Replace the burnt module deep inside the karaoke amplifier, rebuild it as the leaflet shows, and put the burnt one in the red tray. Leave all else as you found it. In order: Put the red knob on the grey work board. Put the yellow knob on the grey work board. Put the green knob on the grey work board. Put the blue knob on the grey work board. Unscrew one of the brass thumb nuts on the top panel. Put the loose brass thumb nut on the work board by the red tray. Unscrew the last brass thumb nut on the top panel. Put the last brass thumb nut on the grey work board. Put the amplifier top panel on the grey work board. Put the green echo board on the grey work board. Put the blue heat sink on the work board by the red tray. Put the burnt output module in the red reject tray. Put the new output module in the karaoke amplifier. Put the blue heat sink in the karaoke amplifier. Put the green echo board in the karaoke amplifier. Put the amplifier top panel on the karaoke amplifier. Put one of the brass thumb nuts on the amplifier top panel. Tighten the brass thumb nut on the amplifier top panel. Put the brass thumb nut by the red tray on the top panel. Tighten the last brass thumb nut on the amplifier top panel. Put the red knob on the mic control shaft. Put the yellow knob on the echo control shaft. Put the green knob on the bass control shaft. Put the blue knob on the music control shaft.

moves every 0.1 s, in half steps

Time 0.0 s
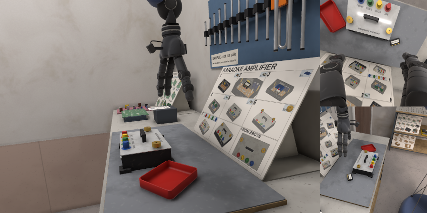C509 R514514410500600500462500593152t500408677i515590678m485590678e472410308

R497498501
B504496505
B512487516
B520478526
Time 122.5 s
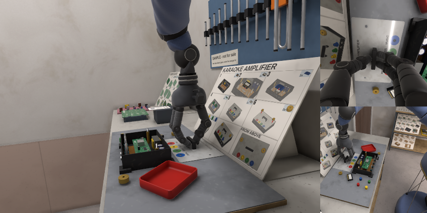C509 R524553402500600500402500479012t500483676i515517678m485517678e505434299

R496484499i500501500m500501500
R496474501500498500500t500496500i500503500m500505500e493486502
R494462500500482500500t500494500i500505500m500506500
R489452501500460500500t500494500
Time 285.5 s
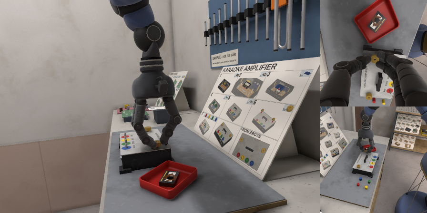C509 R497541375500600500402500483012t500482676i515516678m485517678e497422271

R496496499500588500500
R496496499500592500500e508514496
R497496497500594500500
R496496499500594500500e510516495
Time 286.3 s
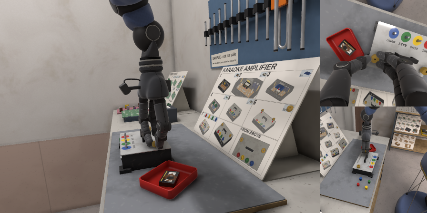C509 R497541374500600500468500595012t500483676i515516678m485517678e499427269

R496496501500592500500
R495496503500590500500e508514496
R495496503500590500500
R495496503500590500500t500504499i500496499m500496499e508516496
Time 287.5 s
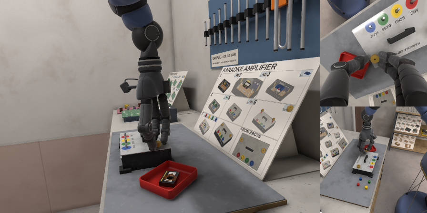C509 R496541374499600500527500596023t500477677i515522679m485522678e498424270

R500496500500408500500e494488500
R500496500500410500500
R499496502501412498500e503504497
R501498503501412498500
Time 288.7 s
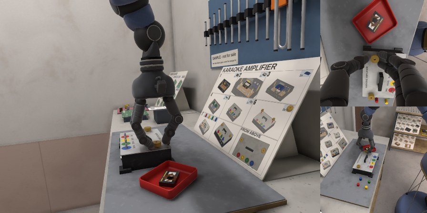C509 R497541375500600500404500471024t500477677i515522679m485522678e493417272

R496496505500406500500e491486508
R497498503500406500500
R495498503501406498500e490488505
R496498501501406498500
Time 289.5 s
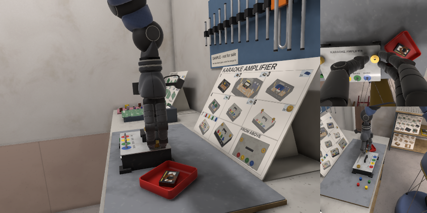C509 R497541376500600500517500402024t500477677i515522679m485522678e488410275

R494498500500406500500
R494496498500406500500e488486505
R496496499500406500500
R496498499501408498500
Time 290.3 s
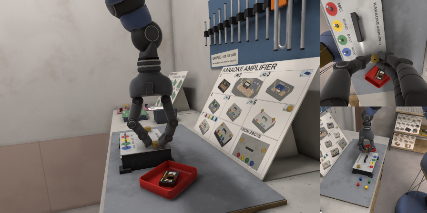C509 R496541375500600500600500505014t500481677i515518679m485518679e482402278

Rt500504499i500495498m500497499
R497498501500496500500t500507497i500492497m500495498
Rt500509496i500490496m500493497
hold
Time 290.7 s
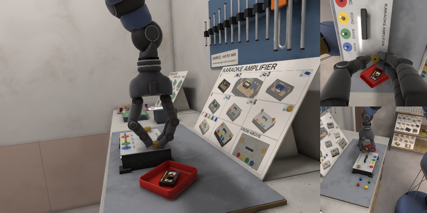C509 R496541375499600500599501515012t500483677i515517679m485517678e481402278

R497496501500504500500
R497496501500534500500i500492497e531534482
R497496503501572498500
R499496504500590500500
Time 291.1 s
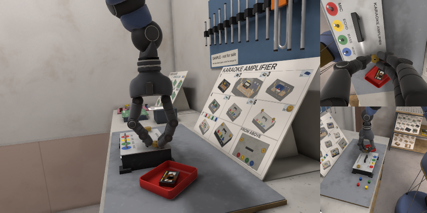C509 R496541375500600500600500497012t500483676i515517678m485517678e486406276

R499496504500596500500
R499496504500596500500
R499496502500596500500e512518495
R499496502500596500500
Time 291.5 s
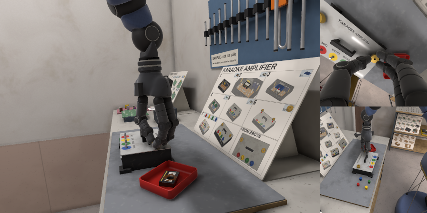C509 R496541376500600501565501424012t500483676i515516678m485517678e489411274

R499496502498594499500
R502496501498594499500e513518498
R500496500500596500500
R500496500500596500500e513516493
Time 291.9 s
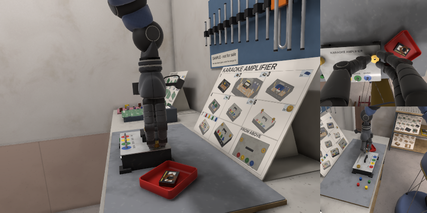C509 R497541376500600500507500400012t500483676i515516678m485517678e492415273

R500496500500596500500
R500496500498594499500
R501496498498594499500e509516497
R501496498500596500500
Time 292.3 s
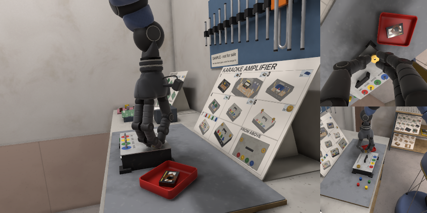C509 R497541376500600500432500427012t500482676i515516678m485517678e494418273

R499496497500596500500e511516493
R499496497500596500500
R499496497500594500500e510518495
R499496497500594500500
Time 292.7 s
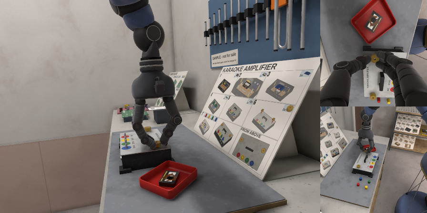C509 R497541375500600500400500492012t500483676i515516678m485517678e496422271

R496496499498592499500e504506501
R496496499499590502500e497496501
R496496499499590502500
R496496499500592500500e508514494
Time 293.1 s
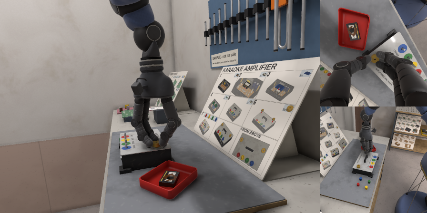C509 R497541375500600500419500559012t500483676i515516678m485517678e497423271

R496496499500592500500
R494496498500592500500e508516494
R494496500500592500500
R494496500500592500500e508516494
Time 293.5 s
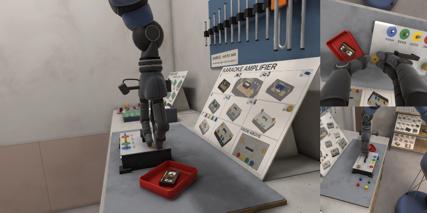C509 R497541374500600500477500597012t500483676i515516678m485517678e498425270

R496496501500590500500
R496496501500590500500e508514496
R495496503500592500500t500506498i500494498m500494498
R495496503500592500500t500502499i500498499m500498499e508514496
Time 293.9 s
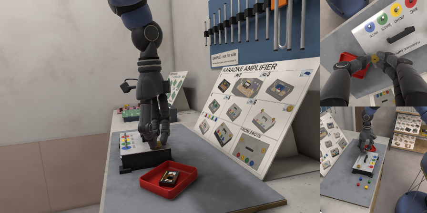C509 R496541374500600500537500593012t500483676i515516678m485517678e500428270

R495496503502588501500t500499500i500501500m500501500
R496496501500552500500t500498500i500502500m500502500
R498496499500500500500t500497500i500503500m500503500
R500496500500452500500t500496500i500504500m500504500e497494497
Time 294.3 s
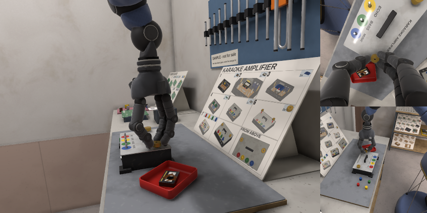C509 R496541375500600500576500565016t500481677i515518679m485519678e501430269

R500498500500422500500i500505500
R498498499500410500500t500497500i500503500e494490500
R498498499500406500500
R500496500500406500500e494490500
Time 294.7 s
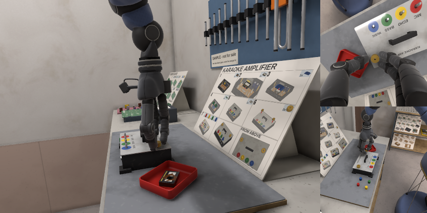C509 R496541374499600500518500598024t500476677i515523679m485523678e499427269

R502496501501406498500
R501498503501406498500e495490503
R499498502498406499500
R499496502500406500500e492490504
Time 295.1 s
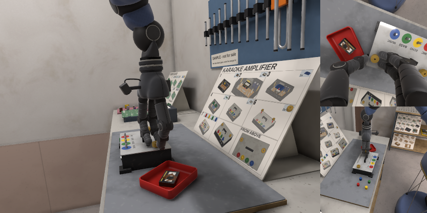C509 R497541374500600500456500590024t500476677i515523679m485523678e498424270

R499496502500406500500
R499496502501406498500e493490502
R499498504501406498500
R499498504500406500500e494488505
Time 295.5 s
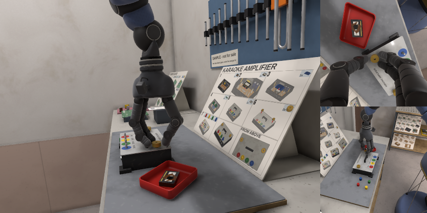C509 R497541375500600500404500529025t500476677i515523679m485523678e496421271

R499498504500408500500
R497496503501408498500e492488504
R497498503501406498500
R497498503500406500500e490488505
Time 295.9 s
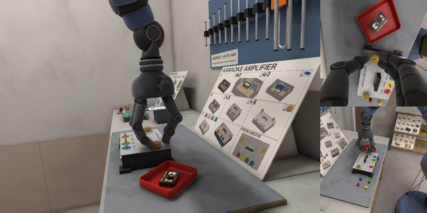C509 R497541375500600500406500467025t500476677i515523679m485523678e494418273

R497498503500406500500
R495496503501406498500e491486503
R495496503500406500500
R495496503500406500500e492488506
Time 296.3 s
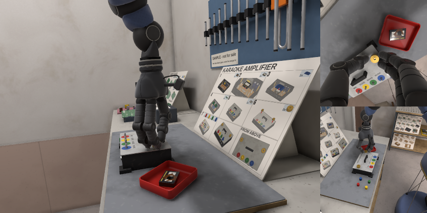C509 R497541376500600500459500409025t500476677i515523679m485523678e491414274

R496498501500406500500
R494496500501408498500e489486501
R494498500501408498500
R494498500500406500500e491488503
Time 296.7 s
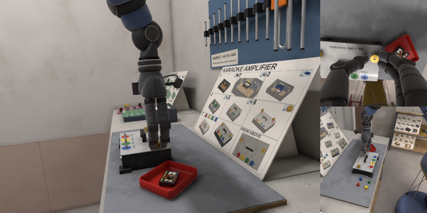C509 R496541376500600500530500404025t500476677i515523679m485523678e489410275

R496498501500406500500
R496496499500406500500e489486503
R496498499500406500500
R496496499500406500500t500503500i500495500m500496500e489486503
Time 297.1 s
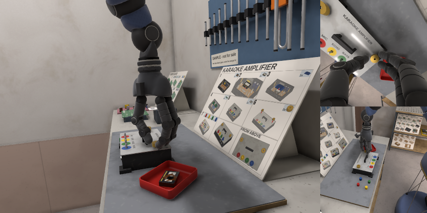C509 R496541376500600500586500449025t500476677i515523679m485523678e486407276

R497498497500406500500t500505500i500494500m500494500
R496496499500406500500t500505500i500494500m500494500e489486503
R496498499500428500500t500505500i500494499m500494499
R496498501500468500500t500505500i500499499m500499499
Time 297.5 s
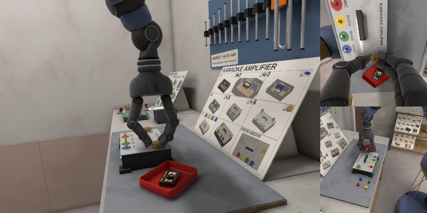C509 R496541375500600500599500512014t500481677i515518679m485517679e483403278

Rt500501499i500497499m500497499
R497496501500500500500t500504498i500494498m500495498
Rt500507497i500491497m500492498
Rt500508497i500491497m500492497
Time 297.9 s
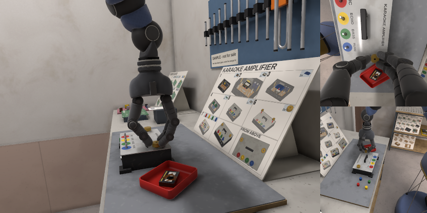C509 R496541375499600500599501515013t500482676i515517678m485517678e483403277

R497496501501520498500t500510496i500490496m500491497e521526488
R497498503501556498500e548560475
R497498503500582500500t500510496i500490497m500490497e554568475
R499498504499588502500m500490496
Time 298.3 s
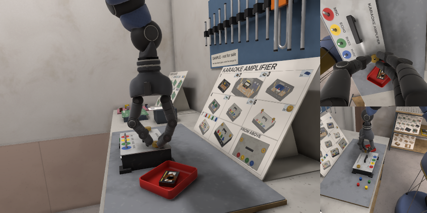C509 R496541375500600501599500487011t500483676i515516678m485516678e490412274

R499498504500590500500i500491497
R497498503500590500500
R499498502500588500500e511518499
R499498502500588500500
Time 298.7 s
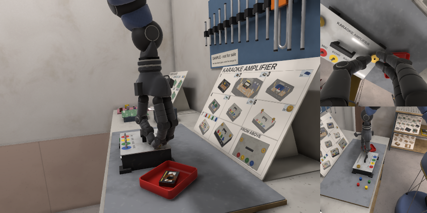C509 R496541376500600501568501427010t500483676i515515678m485516678e493417273

R499498502500588500500e511518497
R499498502500588500500
R499498502500588500500e511516499
R500498500500588500500
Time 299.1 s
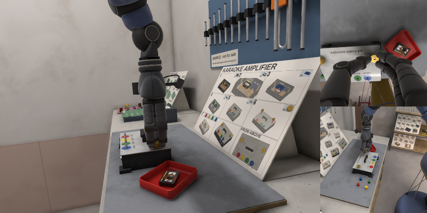C509 R497541376500600500499500400010t500483676i515515678m485516678e495420272

R500498500500588500500e509516497
R500498500500588500500
R500498500500588500500e504508499
R500498500500588500500e499500502
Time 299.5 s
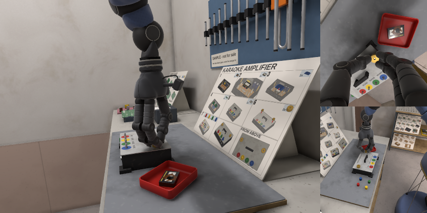C509 R497541376500600500443501418010t500483676i515515678m485516678e497422271

R500498500500588500500
R501498498499588502500e508514496
R499498497499588502500
R499498497498588499500e508514496
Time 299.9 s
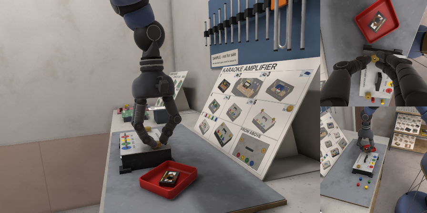C509 R497541375500600500402500480010t500483676i515515678m485516678e498424271

R499498497498588499500
R496498499500590500500e509516492
R497498497500590500500
R497498497500588500500
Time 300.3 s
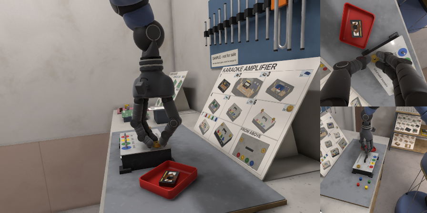C509 R497541375500600500412500547010t500483676i515515678m485516678e499427270

R496498499500588500500e508514494
R496498499500588500500e503504497
R496498499500588500500e489484501
R496498499500588500500e489484501
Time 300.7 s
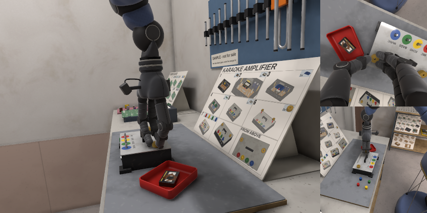C509 R497541374500600500461500592010t500483676i515515678m485516678e499426269

R494496500500588500500
R496498501499588502500e508514496
R496498501499588502500
R496498501500588500500e508514496
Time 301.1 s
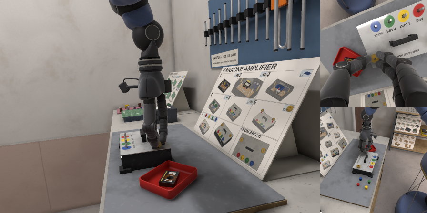C509 R496541374499600500528500596010t500483676i515515678m485516678e500427269

R496498501500588500500
R495498503500588500500
R496498501500568500500e507512498
R496498501500532500500
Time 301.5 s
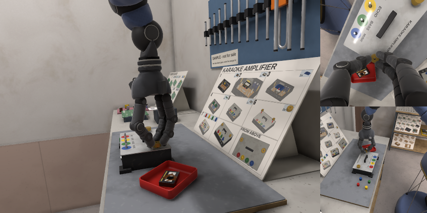C509 R496541375499600500578500562010t500483676i515515678m485515678e501430269

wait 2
Rt500507497i500493497m500494498
Rt500502499i500498499m500498499
Rt500499500i500501500m500501500
Rt500498500i500502500m500502500
Rt500497500i500503500m500503500
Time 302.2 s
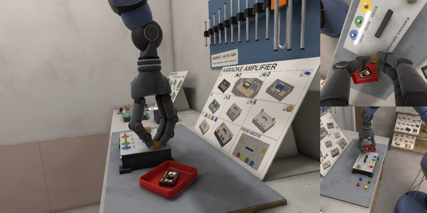C509 R496541375499600500580500560013t500482676i515517679m485517678e501430269

Rt500496500i500504500m500504500
Rt500496500i500506499m500505500
hold
R497496501500498500500t500498501i500502500
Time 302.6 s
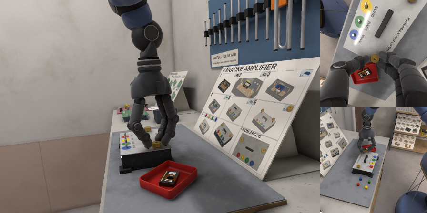C509 R496541375499600500580500560022t500477676i515522678m485522678e501430269

R497496501500484500500
R498498499501466498500
R500498500501442498500e495494496
R500498500500418500500
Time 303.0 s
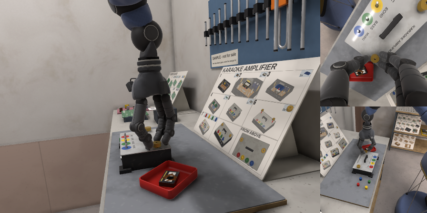C509 R496541374500600501562500579024t500476677i515523678m485523678e500429269

R500496500498408499500e496492501
R500498500498408499500
R500498500500408500500e494488500
R500496500500406500500
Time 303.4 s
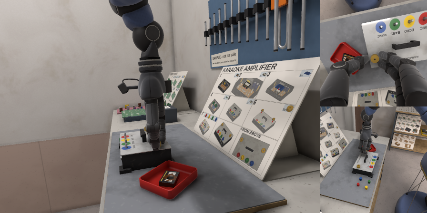C509 R497541374499600500495500600024t500476677i515523678m485523678e499426270

R500496500501406498500e494490500
R499498502501408498500
R499496504500408500500e493490502
R499498502500408500500
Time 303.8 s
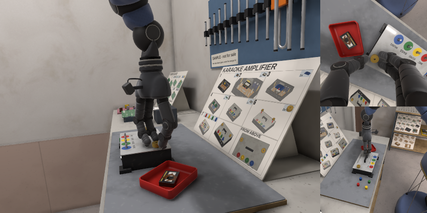C509 R497541374500600500431500572024t500476677i515523678m485523678e497423270

R501498503500408500500e492488504
R499498504501406498500t500506500i500495500m500496500
R499496504501406498500
R499496504500420500500t500506500i500495500m500496500e494490505
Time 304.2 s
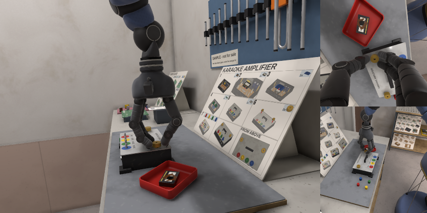C509 R497541375500600500400500508017t500480677i515520678m485520678e495420271

R497496501500456500500t500506500i500495500m500496500
R496498501t500502499i500499499m500499500
Rt500506497i500495498m500497499
R497498501500500500500t500510495i500493497m500495498
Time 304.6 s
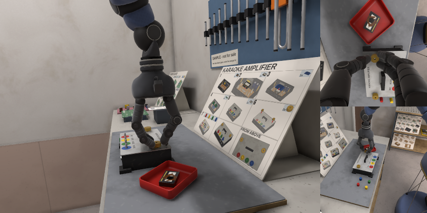C509 R497541375500600500401500489014t500482677i515518678m485518678e494419272

R497498501t500512495i500492497m500493497
Rt500510496m500494498
R496498499500510500500t500508497m500496499
R496498499500544500500t500510497m500496499
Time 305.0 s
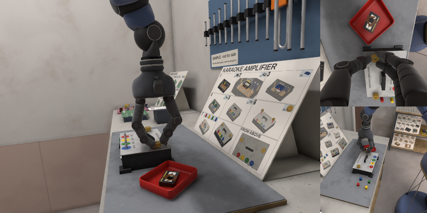C509 R498541375500600500401500489011t500484676i515517678m485517677e495419272

R496498499498574499500t500511496i500492497m500495498e509514497
R496498499498584499500t500509496i500494498
R496498499500584500500t500505498i500497499m500498499e510516495
R494500498500584500500t500503499i500499500m500500501
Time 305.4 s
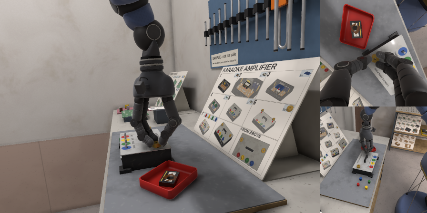C509 R497541374500600500413500549009t500485676i515516677m485517677e496422271

R494500500500586500500m500499500e510518495
R496500501500586500500
R496500501500586500500e510516495
R496500501500586500500
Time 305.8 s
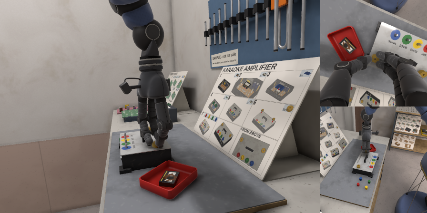C509 R497541374500600500453500588010t500485676i515516677m485517677e498424270

R495500503500586500500e508516494
R495500503500586500500
R495500503500586500500e510516495
R495500503500586500500
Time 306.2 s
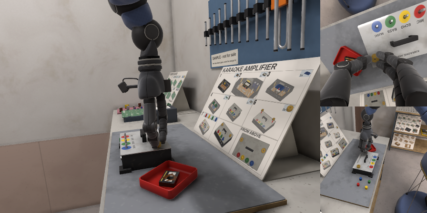C509 R496541374500600500525500597009t500484676i515515677m485517677e499427269

R495500503500584500500e509516499
R497502503500584500500
R497500503500576500500e499500497
R497502501500544500500
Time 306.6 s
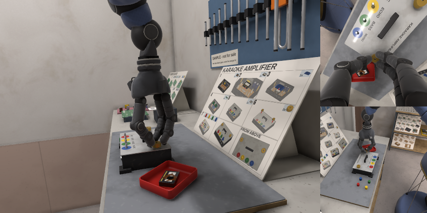C509 R496541375500600500572500569009t500485676i515514677m485518677e500428270

hold
hold
R498498499
hold
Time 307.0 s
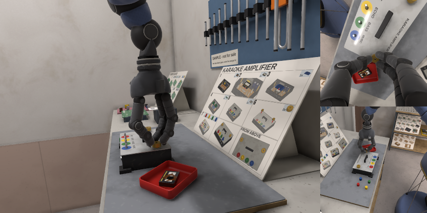C509 R495540375499600500580500560008t500485676i515513677m485518677e500428269

Rt500503499i500500501
hold
hold
R497498501t500503499m500497500
hold
Ri500499499
Rt500503499m500497499
R497498501
Ri500499500
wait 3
Rt500498500i500502500m500500499
Rt500492501i500507501m500504500
